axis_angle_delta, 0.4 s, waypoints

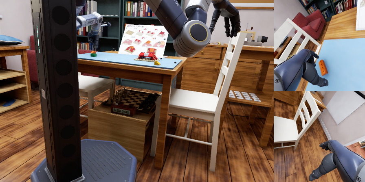R 464 -343 930, 0 0 -100, 97 -26 0, 96, tips 15 -12 123, 21 106 124, 4 106 125, -13 107 122, -28 104 102. L 394 643 791, -1 -3 -100, -23 -97 3, 58, tips 14 3 124, 15 -96 126, 6 -44 74, -10 -40 66, -21 -39 59. Base. Camera -354 -759 912, 63 72 -30, 76 -64 5

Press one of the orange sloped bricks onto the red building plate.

right position: 0.1 -0.1 -0.1
left position: -0.8 1.9 -1.6; rotation: 0.04 0.01 1.00 7.3; gripper: 5.8; thumb: 0.0 0.0 0.0; index: 0.0 0.0 0.0; middle: 0.0 0.0 -0.1; ring: 0.0 0.0 0.0; little: 0.0 0.0 0.0
base: 0.0 0.0 0.0
